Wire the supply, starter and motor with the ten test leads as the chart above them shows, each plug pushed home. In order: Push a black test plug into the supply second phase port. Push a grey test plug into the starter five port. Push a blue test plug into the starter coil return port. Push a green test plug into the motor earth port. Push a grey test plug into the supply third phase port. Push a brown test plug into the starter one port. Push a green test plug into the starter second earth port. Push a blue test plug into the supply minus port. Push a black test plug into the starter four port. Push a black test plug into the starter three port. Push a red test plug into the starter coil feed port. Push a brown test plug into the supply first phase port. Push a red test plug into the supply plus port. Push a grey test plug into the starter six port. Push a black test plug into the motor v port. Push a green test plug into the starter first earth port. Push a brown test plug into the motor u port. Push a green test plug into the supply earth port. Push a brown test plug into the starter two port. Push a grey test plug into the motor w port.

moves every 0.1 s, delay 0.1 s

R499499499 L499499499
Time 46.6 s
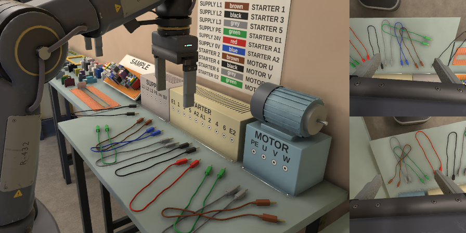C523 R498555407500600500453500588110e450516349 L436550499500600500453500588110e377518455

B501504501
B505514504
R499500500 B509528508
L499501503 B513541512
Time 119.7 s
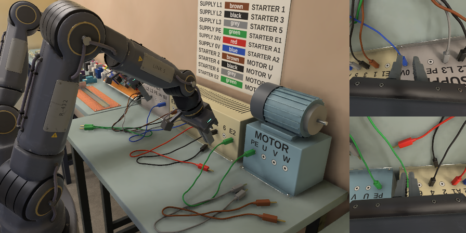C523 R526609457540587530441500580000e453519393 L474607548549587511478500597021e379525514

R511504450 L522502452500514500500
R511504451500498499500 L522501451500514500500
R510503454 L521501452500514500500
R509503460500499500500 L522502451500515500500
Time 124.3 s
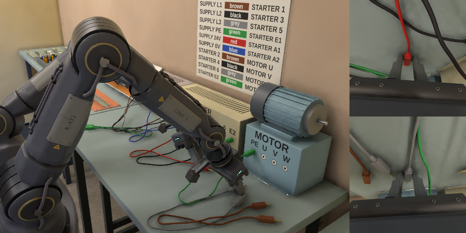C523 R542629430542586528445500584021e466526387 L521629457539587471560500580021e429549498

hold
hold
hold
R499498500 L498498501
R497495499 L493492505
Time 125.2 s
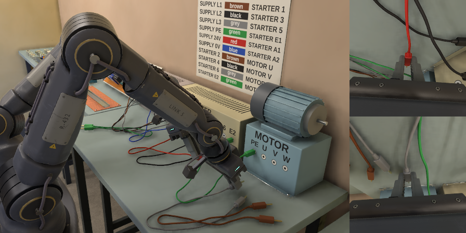C523 R540624428542586528445500584012e462524385 L516621461541587473555500584012e424543500

R485470491 L475461525500485500500
R484469493 L475475534500484500500
R483470497 L474488543500484500500
R485476510 L474496548500485500500
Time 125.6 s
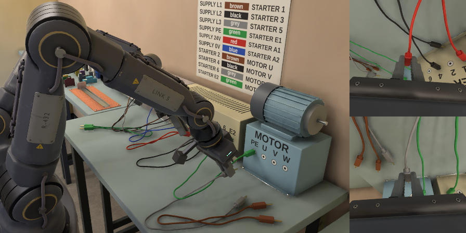C523 R533612425542586528445500584012e452519378 L506607473547587484534500594012e408530499

R487484524 L474498550500485500500
R490493533 L475500549500484500500
R491497536e504498521 L474500549500484500500
R492499535 L474500548500484500500
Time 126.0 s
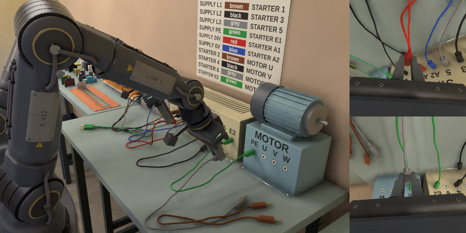C523 R529607436542587527446500584012e448518378 L495607494550587494511500599012e396525503

R492499535 L474499548500485500500
R493500535500499500500 L475499548500485500500
R493499536 L475499549500484500500
R492499536 L474500548500484500500
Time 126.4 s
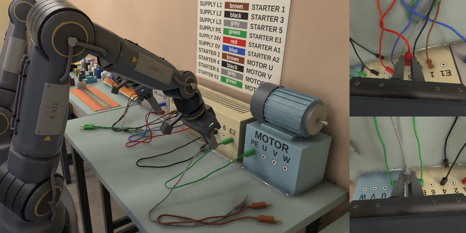C523 R526607451542587527445500583012e450518387 L485607515550587506488501599012e386522505

R492499535 L474499548501484500500
R496501534 L475499547501485500500
R500503533 L476500548500484500500
R507506526 L480501549500484500500
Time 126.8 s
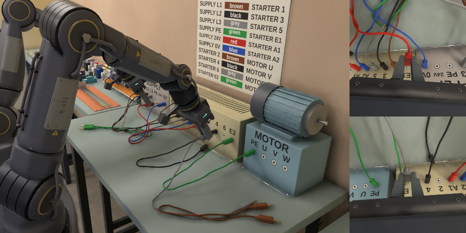C523 R524607466542587527445500583012e452519398 L474607536547586517465500594012e380521506

R513508518 L486503546500485500500
R514510511 L501508536501487500500
R510510506 L515512523501491500500
R506510503 L517514512501495500500
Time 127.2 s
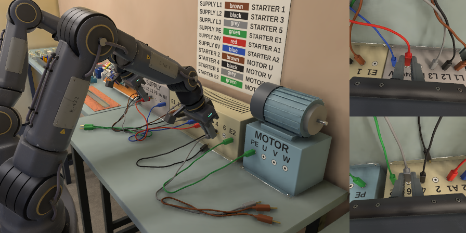C523 R529611474542587527445500583012e456522407 L472609554543587526447500585012e382522508

R503508501 L510513506
R501504500 L503507502
L500502500
hold
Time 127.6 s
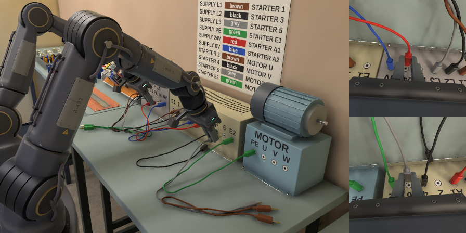C523 R531614475542587528445500583012e458524409 L475614557542586528444500583012e389525510

hold
hold
hold
L500499498
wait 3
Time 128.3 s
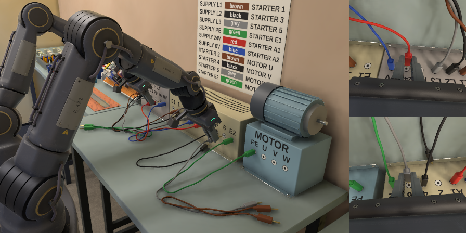C523 R531614474542587528445500583012e458524409 L476614556542586528444500583012e389525510

R502499500 L501498500
R505499502 L503498501499499501500
R506500503 L504499502
R506500504 L505499503500500500500
R506499505500500499500 L507499504
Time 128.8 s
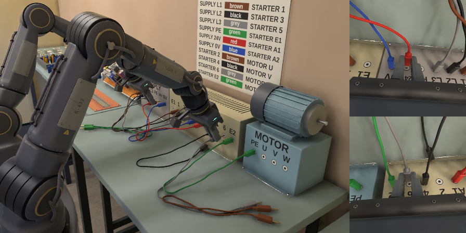C523 R533614475542587528445500583012e459525410 L477614557541587528444500583012e390526510

R508499505 L508499505
R511500506 L511499507501500499500
R514500509501500499500 L514499509
R515500509502500498500 L515499510501500498500
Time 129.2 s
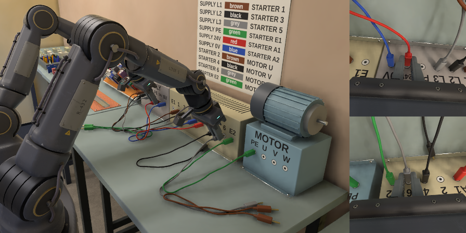C523 R535614477542587527445501583012e462527413 L480614559541587528444500583012e393528511

R517500511 L517499511502500497500
R516500510 L515500510
R513500508 L513499508
R508500504502500497500 L508499505
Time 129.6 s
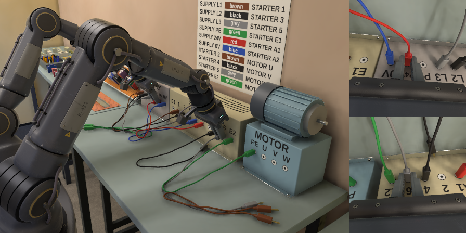C523 R537614478541587527445500583012e464529414 L481614560540587527444500583012e396530513

R503500501501500498500 L502499501501500498500
R500500499501500499500 L499499499
R499499498 L498499498500500499500
R499499498
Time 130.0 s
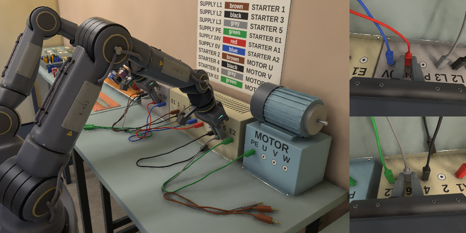C523 R537614478542587527445500583012e463528413 L481614560541587527444500583012e394529512

hold
hold
R499499498
L498499498
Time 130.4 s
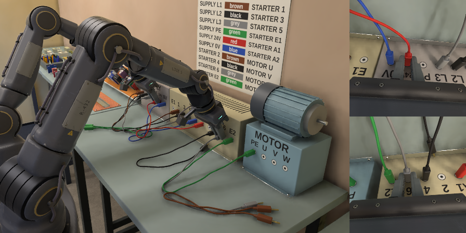C523 R537614478542586528445500583012e462527413 L481614560541587527444501583012e394528512

L497499497
hold
hold
L499499499500500500500
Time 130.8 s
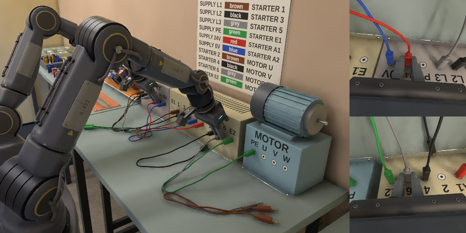C523 R537614478542586528445500583012e462527413 L481614560542587528444501583012e393528512

hold
hold
hold
L499499499
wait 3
R498499498499501501510 L499499499500500500510
R498499498499501501509 L499499499500500500509
hold
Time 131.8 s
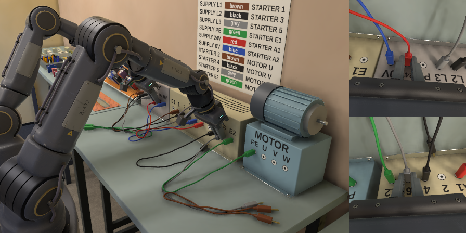C523 R537614478542586527445500584012e462527413 L481614560542587528444501583012e394528512

R498499497500500500500
R498498498 L499497498
R496493497 L494490495500500501500
R492487496500499500500 L487483491500499501500
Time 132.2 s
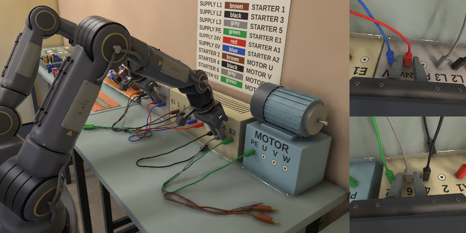C523 R536614478542587527445500584021e462527412 L481613559542587527444501583021e393528512

R483484494501496499500 L478480487500495500500
R476488494502492498479 L473482484500490500500
R474498497503485496500 L472489484500482500500
R475508500505479494500 L474497486500474500500
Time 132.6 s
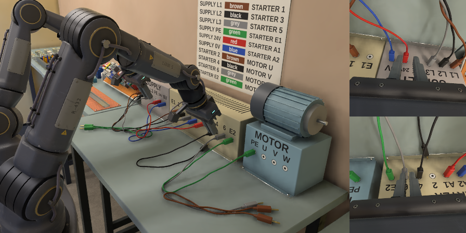C523 R529608476541585533438500579000e458523406 L472606554538587532436500576021e386523506

R478512501506478495500 L476502488500470500500
R481510501505480496500 L476502488500469500500
R486507501504485497500 L475501488500469500500
R490504500503491498500 L474501487500469500500
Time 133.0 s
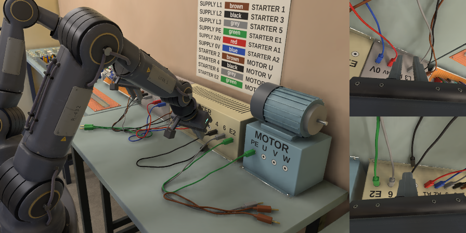C523 R520613477535579550417500556000e460523396 L461607549521587545409500542021e385519496

R495502500502496499500 L475502487500470500500
L475502488500470500500
L475502488500470500500
L475502487500469500500
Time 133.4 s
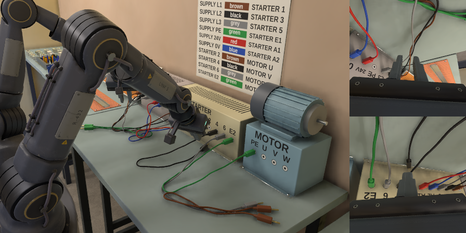C523 R518614477533577554414500552000e463524392 L450607544500587550400500498021e388517488

L475501487500470500500
L475502488500470500500
L474502488500469500500
L475502487500470500500
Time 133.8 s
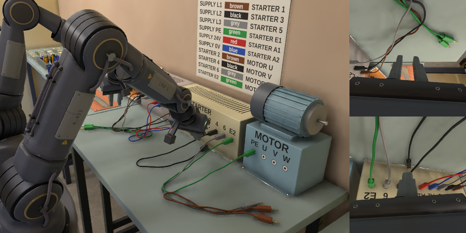C523 R518614477533577554414500552000e463524392 L440608539478587545411501454021e391518484

L475502488499470500500
L475504489499470500500
L476508491500470500500
L476512493500470501500
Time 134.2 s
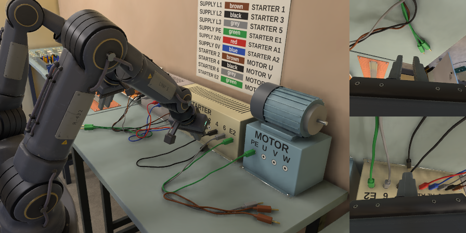C523 R518614477533577554414500552000e463524392 L429610534461587530440500420021e394518482

L480515495500472501500
L484516497500475500500
L488513499500480500500
L492509500500487500500
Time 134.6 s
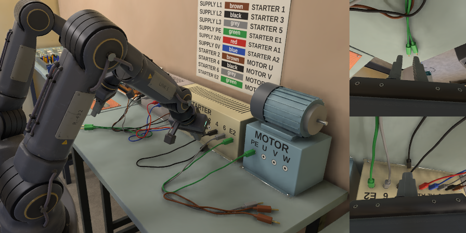C523 R518614477533577554414500552000e463524392 L422617532451586513476500403021e400521483

L497504500500494500500
hold
L499499500
hold
hold
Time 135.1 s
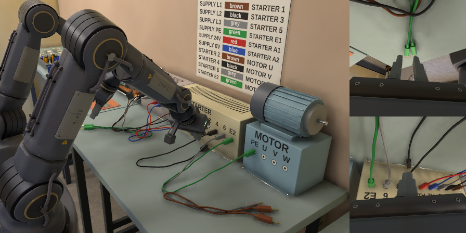C523 R518614477533577554414500552000e463524392 L420618532450586508484500401021e402522485

hold
L500500501
hold
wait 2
R499497494 L491503503500500498516
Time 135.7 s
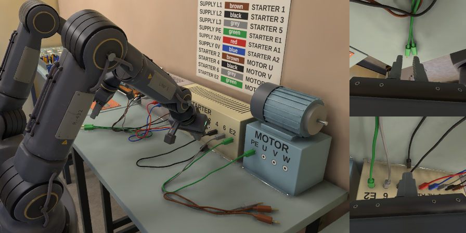C523 R518614477533577554414500552000e463524392 L421618533450586508484500401021e402522485

R499495489 L483506506499500497500
R500496487 L477509508
R502500488 L475511508
R503506496 L479513506
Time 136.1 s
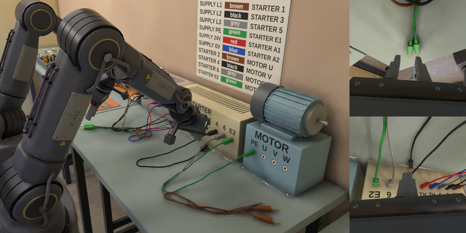C523 R518613473533577554414500552000e462523389 L415621535453588507484500401037e399521487

R504510504 L483514504
R506514510 L488513502
R507516513 L492511501
R506517513 L495508499
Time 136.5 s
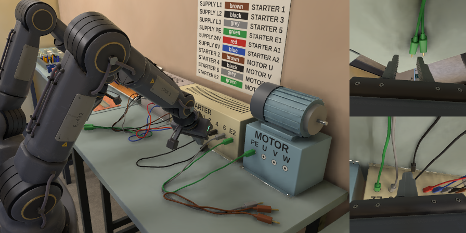C523 R521617474533577554414500552000e465525391 L408627537453588507484500401037e399521489

R505515513500500500522 L498505498
R502509513 L499502494
R499504513 L500500490
R497501513 L500499488
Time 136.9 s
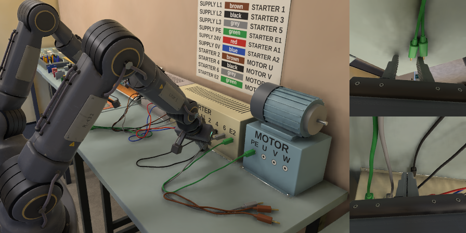C523 R523624480532578554414500552008e470528398 L407630536453588508484500401037e400522489

R497501511 L500499490
R499501507 L501499497
R500502503 L502499504
R501504503 L503500509
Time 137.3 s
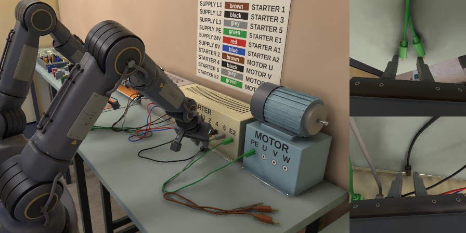C523 R522624485533578554414500552022e470529402 L407629533453588508484500401037e399521487

R502505504 L504500511
R502506504 L507500506
R502507505 L511499500
R502506504 L513499497
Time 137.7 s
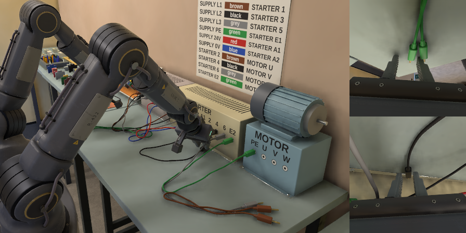C523 R523627486533578554414500552022e471531404 L409630537452588507484500401037e402523489

R502504503500500500478 L513500497500500500463
L508500498
hold
R499499500
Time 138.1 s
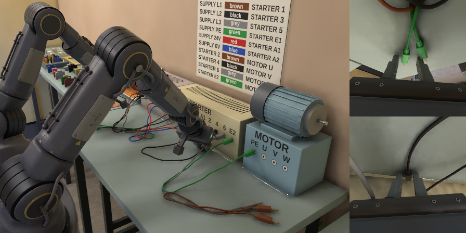C523 R524629488532578554414500552022e473532406 L414630536452588507484499401030e405524488

hold
hold
R499499498 L499499500
R496499493 L503493499501502499500
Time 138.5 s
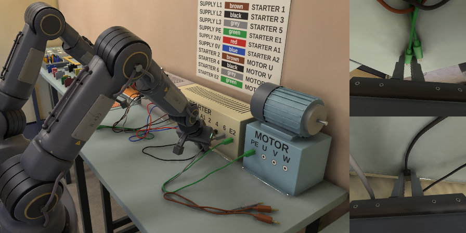C523 R524629488532578554414500552012e472532406 L414630536452588507484499401012e405524488

R492498487 L507485498501506500500
R488496480 L511477497500514500500
R486495477 L513472497500523500500
R486491476 L515469497500528500500e473487493
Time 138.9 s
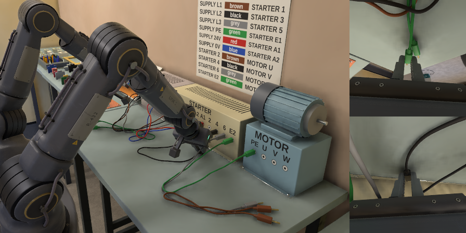C523 R521628482533578554414500552012e471530403 L418623535454588515469500405012e401522486

R487485476 L516469497500529501500
R487477474 L520471498500530500500
R488470472 L523476497501530500500
R490465472 L528484497501530500500
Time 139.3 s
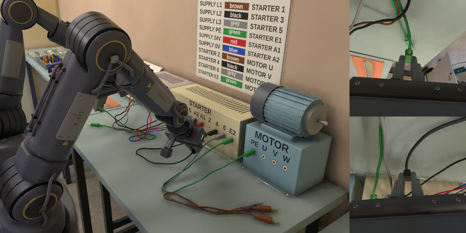C523 R515621471533577554414500552012e464524392 L426610534465588533431500427012e389517484

R495465474 L532492498501529500500
R505470473500501500500 L535496499500530500500
R516477471500503500500 L536498498500530500500
R525488470500507500500 L536499498500530499500
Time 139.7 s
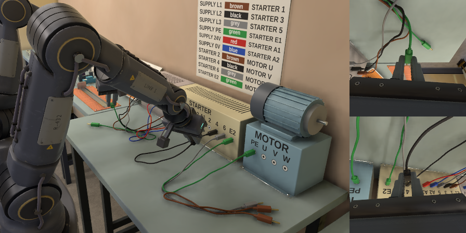C523 R515607459533577554415500553012e455520377 L441606533482587546407500464012e387516483

R531496470500509500500 L535500498500530499500
R534499469500510500500 L534500499500530500500
R533500469500511500500 L534499498501530500500
R533500469500511499500 L535499498501531499500
